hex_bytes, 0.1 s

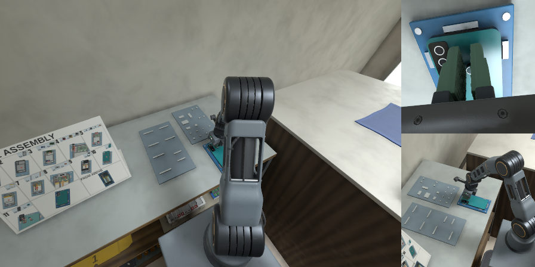R 82 650 538, -10 98 18, 87 0 48, 10. Base. Head -29 47. Camera 691, 0 73 68, 100 0 0

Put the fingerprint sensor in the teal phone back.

7F97FD805800800800EB9800800800800800
